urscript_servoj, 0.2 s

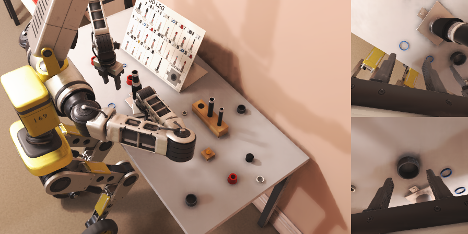R joints 93 57 -113 140 -110 60 -162, 297 -135 49, 11 26 -96, -92 38 0, 65. L joints 118 18 -106 133 -74 68 -49, 243 36 141, 0 1 -100, 38 -93 -1, 52. Torso joints 270. Base. Camera -117 -929 1186, 35 51 -78, 82 -57 0
servoj([1.6207, 1.0034, -1.9658, 2.4374, -1.9155, 1.0541, -2.8242]) # right
rq_move(105) # right
servoj([2.0531, 0.3130, -1.8476, 2.3213, -1.2958, 1.1904, -0.8634]) # left
rq_move(135) # left
set_torso([0.270])
set_base([0.000, 0.000, 0.0000])

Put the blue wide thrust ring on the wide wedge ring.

servoj([1.9480, 0.2464, -1.9989, 2.3729, -1.5336, 1.0878, -0.7171]) # left
